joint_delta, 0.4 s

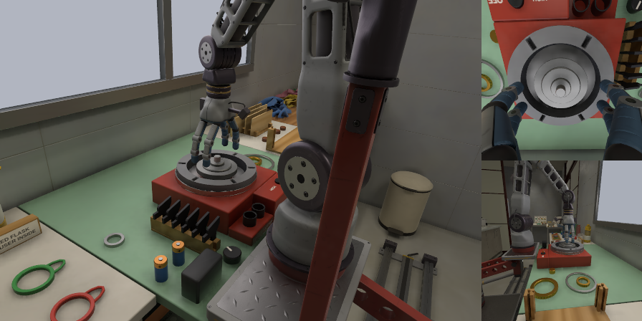R joints 20 3 137 0 40 -110, 614 -115 145, 0 -1 -100, 0 100 -1, 119, tips 18 -67 147, 18 68 147, -18 67 147, -18 -68 147. Torso joints 356. Base. Camera 182 518 486, 44 -79 -43, -85 -52 6

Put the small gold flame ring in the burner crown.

R565514450501537464479t500512500i500488500m500488500r500512500
